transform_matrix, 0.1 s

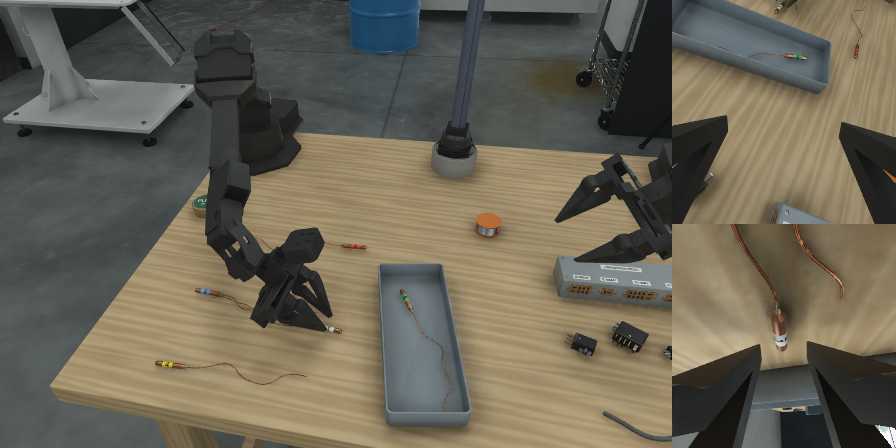R 533 -120 26, -4 70 -72, -100 -4 1, 27. L 407 211 166, 15 -71 -68, -88 -41 24, 66. Camera 1011 88 629, -73 -28 -62, -32 95 -4
right matrix: 0.020 -0.999 -0.037 0.533 -0.715 -0.040 0.698 -0.120 -0.699 0.012 -0.715 0.026; gripper: 0.027
left matrix: 0.456 -0.878 0.147 0.407 -0.565 -0.412 -0.715 0.211 0.688 0.243 -0.684 0.166; gripper: 0.066

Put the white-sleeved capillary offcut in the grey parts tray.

right matrix: 0.018 -0.999 -0.034 0.535 -0.715 -0.036 0.698 -0.119 -0.699 0.012 -0.715 0.019
left matrix: 0.456 -0.878 0.146 0.407 -0.565 -0.411 -0.715 0.211 0.688 0.244 -0.683 0.166
